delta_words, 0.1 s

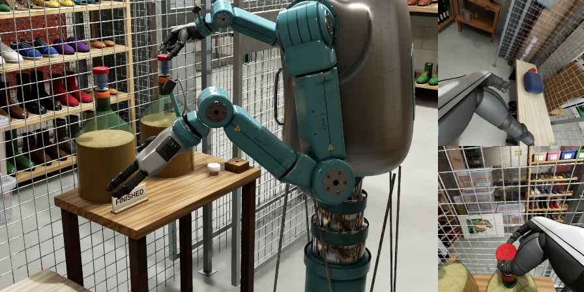R -169 311 1824, -57 72 -39, -58 -1 82, 24, tips 16 20 124, 18 72 125, 7 45 64. L -183 413 1082, -64 53 56, 39 -41 83, 96, tips 15 12 123, 21 -106 124, 4 -106 125. Base. Camera 705, 0 32 95, 100 0 0

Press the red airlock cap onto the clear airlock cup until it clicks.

R down 9 tipaway 0 close 16t505546480i504456478m500500501 L right 0 B500500500
